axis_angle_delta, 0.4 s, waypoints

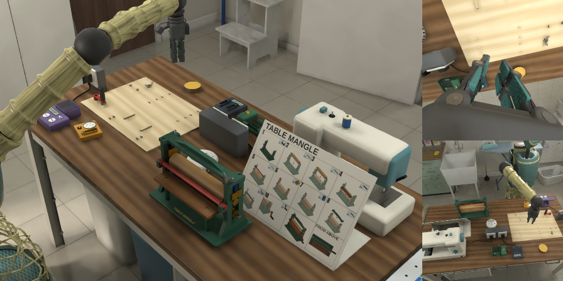R 927 -182 260, 0 0 -100, 51 86 0, 24. Base. Camera -267 -1744 1204, 54 62 -57, 75 -66 -1

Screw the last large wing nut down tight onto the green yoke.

position: 1.2 13.5 -8.8; rotation: 0.02 -0.01 1.00 14.0
base: 0.0 0.0 0.0
